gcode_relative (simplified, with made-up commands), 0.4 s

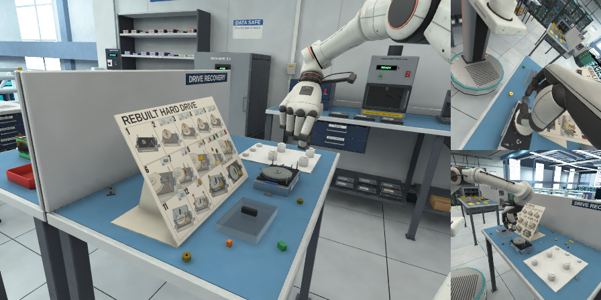R 589 -280 138, 0 0 -100, -42 91 0, 12, tips 24 42 156, 25 87 157, 9 64 89, -15 61 79, -32 59 72. Base. Camera 152 382 369, 73 -61 -31, -63 -78 4

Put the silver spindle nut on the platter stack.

G91 G1 X0.5 Y-0.1 Z-0.2 A0.0 B0.0 C0.0 S0.0
M100 (base) 18.7 -64.9 6.1
